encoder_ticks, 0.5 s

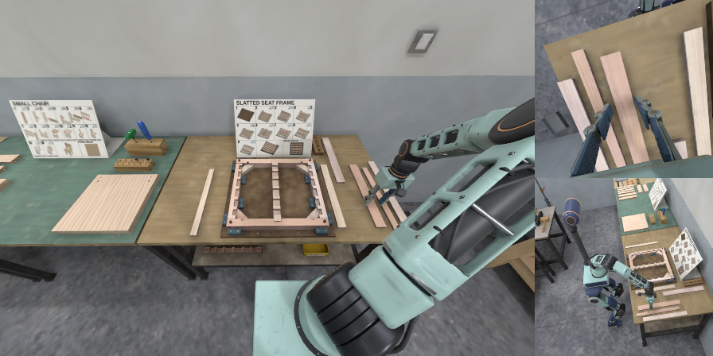R joints 59 46 27 98 -29 43 -18, 431 -330 43, 1 0 -100, 0 100 0, 51. Torso joints 354. Base. Head 0 49. Camera -2 135 688, 66 0 -75, 0 -100 0
2723,2570,2357,3163,1720,2535,1843,51,354,0,0,2048,2048,2603

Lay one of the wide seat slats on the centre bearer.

2712,2591,2343,3163,1711,2513,1851,51,354,0,0,2048,2047,2601
